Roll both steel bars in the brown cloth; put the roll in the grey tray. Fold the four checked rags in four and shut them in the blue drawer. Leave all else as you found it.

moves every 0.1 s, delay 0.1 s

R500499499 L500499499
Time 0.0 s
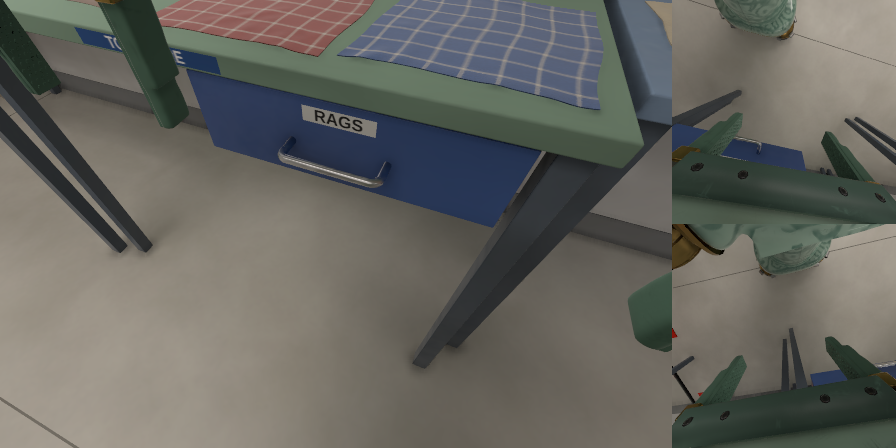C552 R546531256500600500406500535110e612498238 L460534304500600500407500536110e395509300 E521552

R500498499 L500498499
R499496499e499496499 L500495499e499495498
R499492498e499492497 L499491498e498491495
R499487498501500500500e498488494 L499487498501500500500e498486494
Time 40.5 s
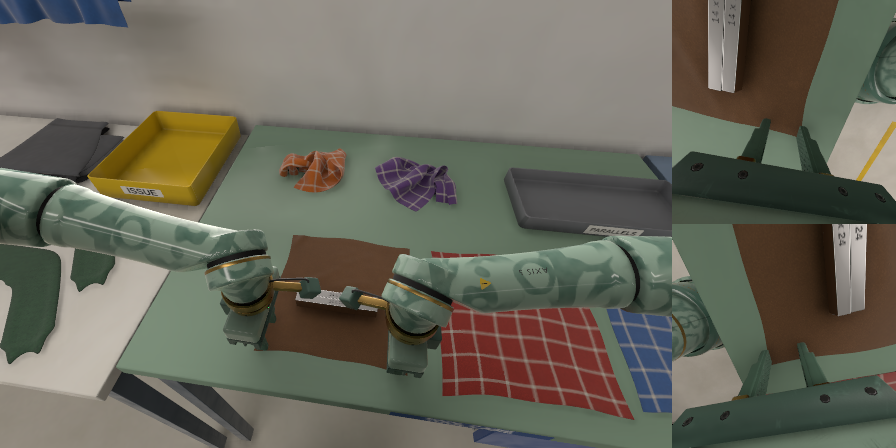C548 R527636298500600500516500599038e596564289 L472636307500600500484500401038e404554307 E508548

R501505500 L500505500
R500504500
L500501500
R501504500500501500500
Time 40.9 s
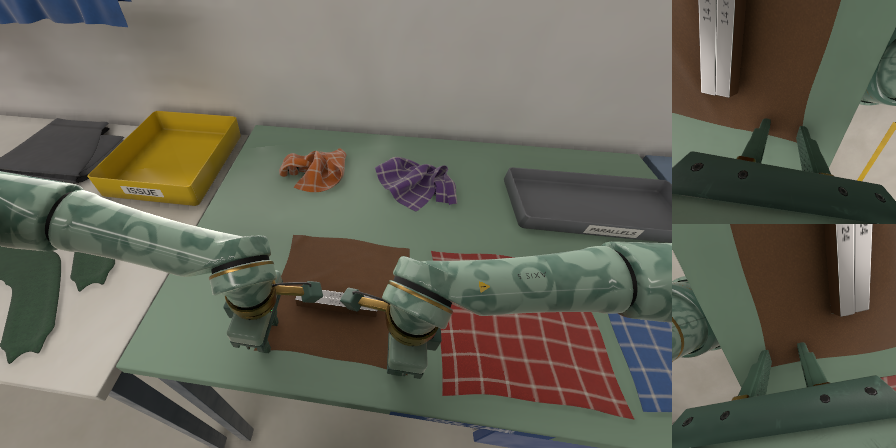C548 R528638298500600500516500599038e596565289 L472639307500600500484500401038e405555307 E508548

hold
hold
R500503500 L500501500
R500502500
L500502500
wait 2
R501502502500500500490 L500502502500500500490
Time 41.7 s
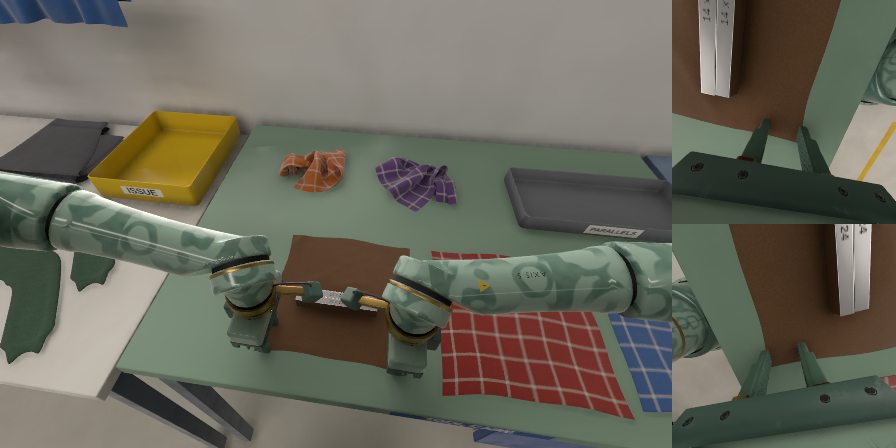C548 R528638298500600500517500599038e596565289 L472639307500600500484500401038e405555307 E508548

R501502505500500500490 L501502505500500500490
R501502506501500500490 L501501506500500500490
R502502506501500500490 L501501506500500500490
R502502507500500500490 L501501506500500500491
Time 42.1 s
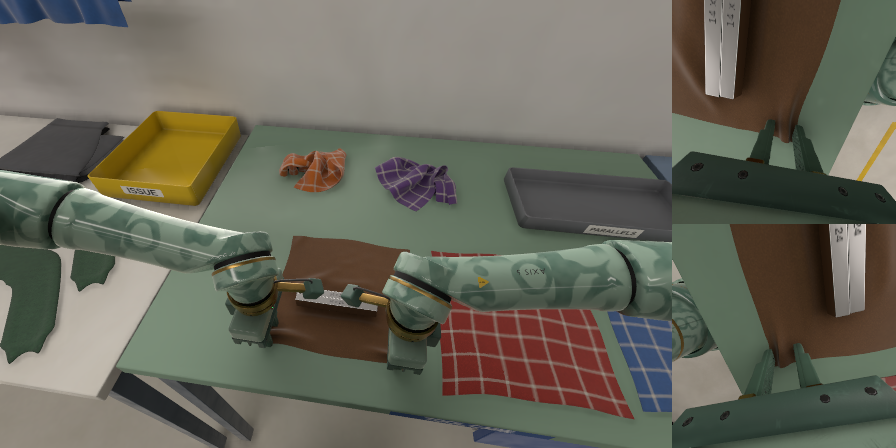C548 R528638299500600500516500599021e596565289 L473639308500600500484500401018e406555307 E508548

R502502506500500500491 L501501506500500500491
R501502504500500500495 L500501504500500500495
hold
hold
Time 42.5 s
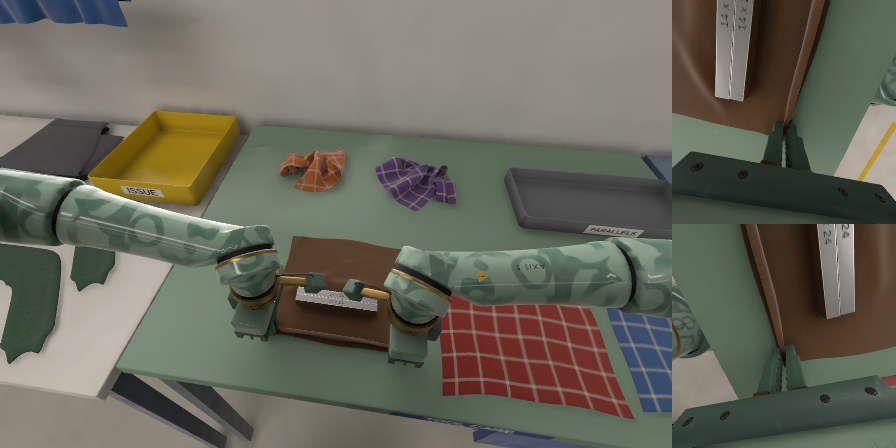C548 R528638302499600499516501599008e596564289 L473639310500600499484500401006e406555307 E508548

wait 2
R501498502501500499500 L500498501
R501495503 L500494502501500500500
R500490504 L500490503
R500486504 L500487503
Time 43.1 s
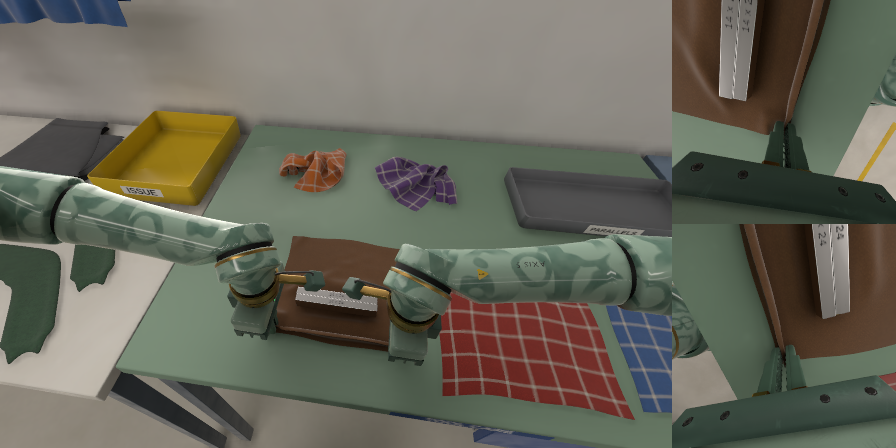C548 R528637302500600500516500599008e596563289 L473637311500600500484500401004e406554307 E508548

R501486505498500500500 L501486504497500501500
R502488507495500501500 L501487507495500501500
R502489509493500501500 L501489509493500501490
R502490509491500501500 L501491509491500502500
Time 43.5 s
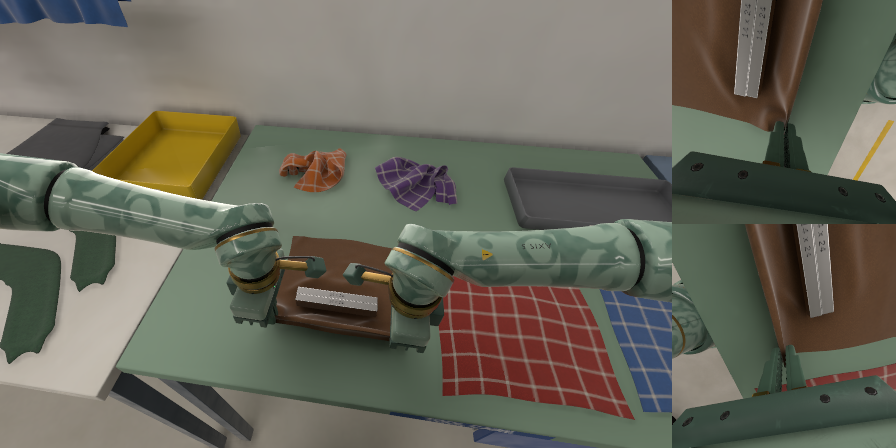C548 R529631305500600497516503599008e596560290 L473632313500600497484497401003e406551308 E508548

R502492509490500501500 L501492510490500502500
R502493510489500502500 L502493510489500502500
R502495511489500502500 L502495511489500502500
R503496511489500501500 L501496511489500502500
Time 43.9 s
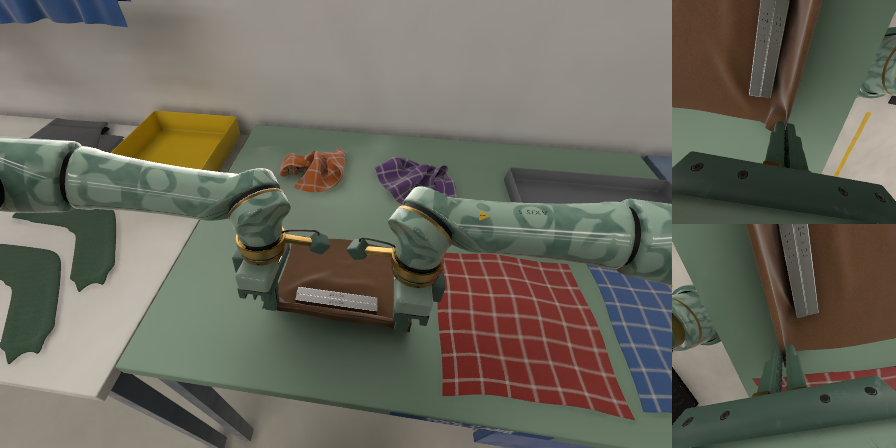C548 R529628309497598483516518597008e595558291 L474629317497598482484482403003e410549310 E508548

R503498511488500501500 L501497511488500502500
R503500511487500502500 L501499512488500502500
R503502511487500502500 L502501511487500502500
R503503510487500501500 L502503511487500503500
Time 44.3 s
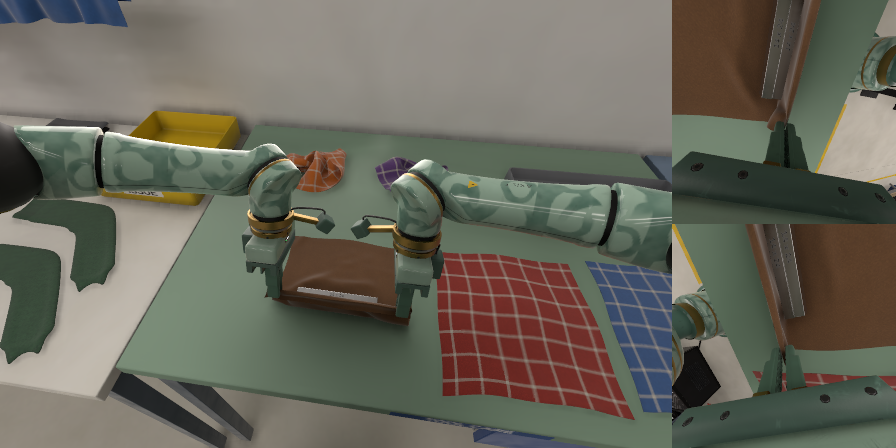C548 R530627314494594465515535592007e590557294 L475628322495594465485465408003e417549313 E508548

R502504509487500501500 L501504510488500503500
R502505509489500502500 L501505510489500502500
R502505507491500501500 L501504507491500501500
R501503505494500501500 L501503505494500501500
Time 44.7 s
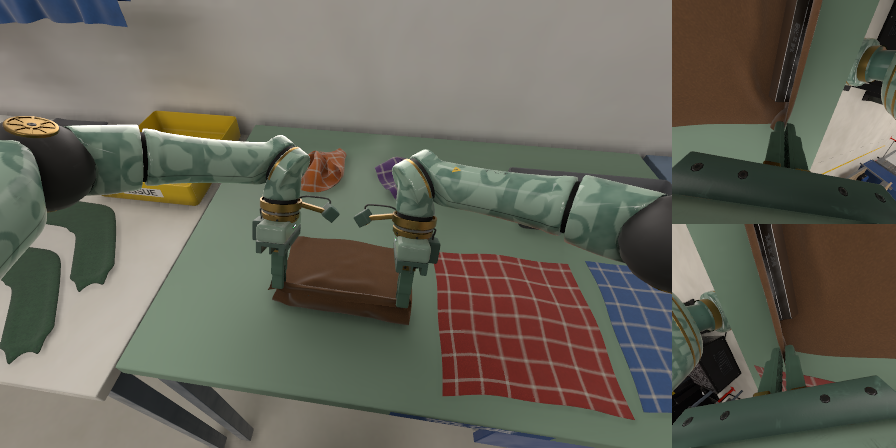C548 R531628318492585448514552584007e581558296 L476629327492585448486447416003e428552315 E508548

hold
hold
R501500499500500499500
hold
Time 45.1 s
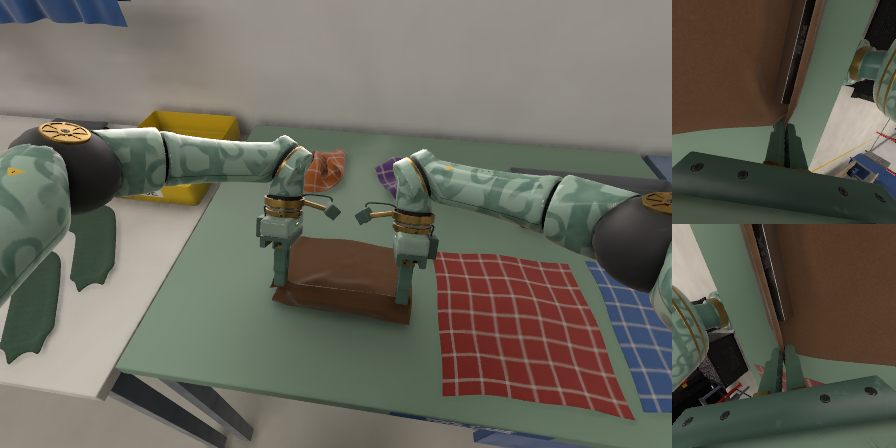C548 R531629320491582444513557581007e576559297 L476630328491582443487443419003e432553316 E508548

hold
R500500501500500500500 L500500502499500501500
R501500502499500500500 L500501504498500501500
R501501502497500500500 L500502506497501501500
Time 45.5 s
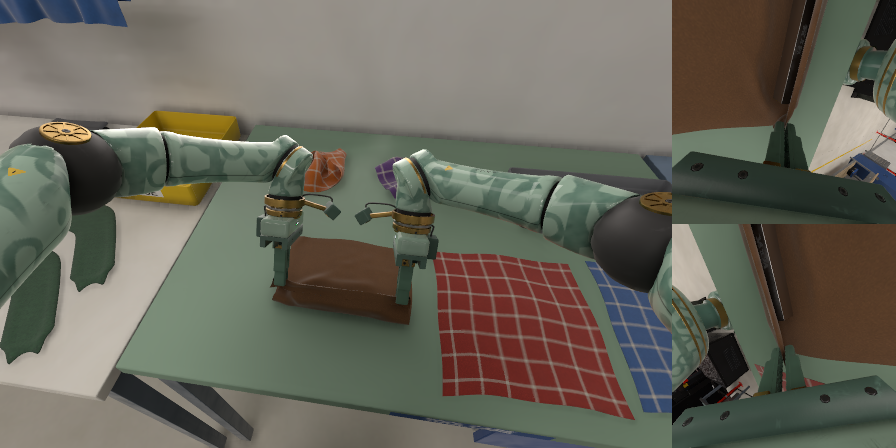C548 R531629320491582443513557581007e576559297 L476630328491582443487442419003e433553316 E508548

R501501503496500501500 L500502507497501501500
R501501503 L500503507
R501501502499500500500 L500504506
R501501501 L500505505500500500500
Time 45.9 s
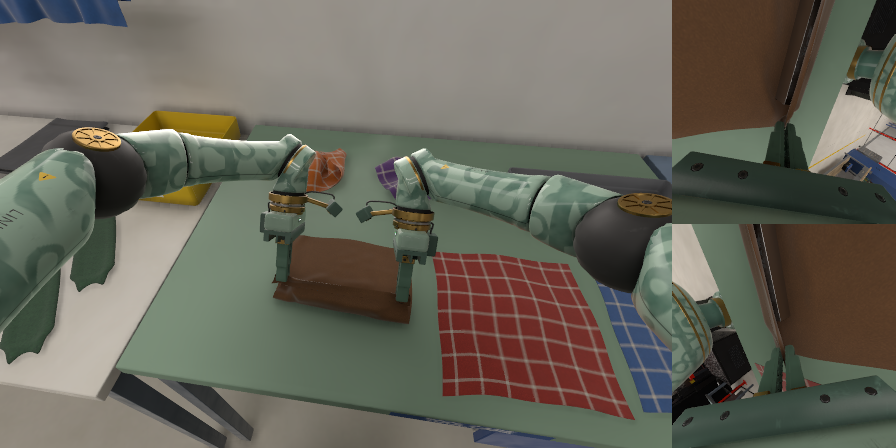C548 R531630321490579440513561578007e572560297 L476631331490579440487439422003e439555316 E508548

R501502501 L500504505
R501502501 L500504504
L500503503
hold
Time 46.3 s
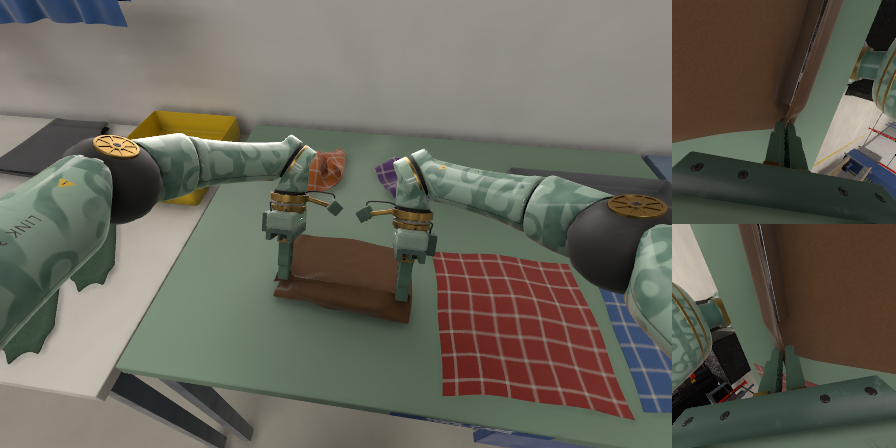C548 R532631322490579440513561578007e570561298 L477633333490579439487438422003e442557316 E508548

hold
hold
R501501502500500500512
R501502505
